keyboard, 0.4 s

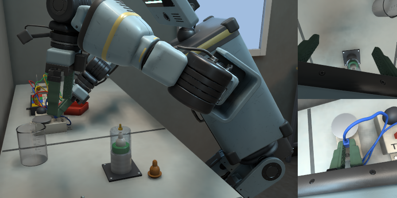R -315 344 981, -66 71 -24, -35 0 94, 10. L -198 197 640, -17 99 -1, -2 1 100, 110. Base. Camera 1273, 0 29 96, 100 -1 0

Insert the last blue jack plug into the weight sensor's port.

R> f5 x10
